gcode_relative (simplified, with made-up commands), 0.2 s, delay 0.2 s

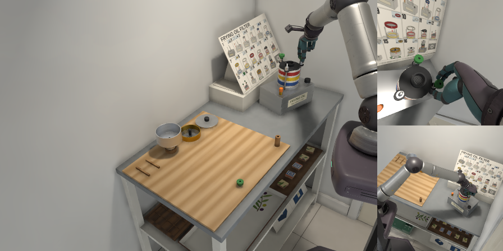R 354 -613 1108, -1 2 -100, 29 -96 -2, 31, tips 15 24 124, 24 70 126, 6 70 126, -10 40 66, -22 39 60. Base. Camera 198 854 1769, 39 -71 -59, -90 -42 -8

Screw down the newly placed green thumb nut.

G91 G1 X0.2 Y0.7 Z1.2 A0.2 B-0.1 C23.1 S27.6
M100 (thumb) -0.7 2.6 -0.4
M100 (index) 0.0 -2.9 0.0
M100 (middle) 0.0 -2.9 0.0
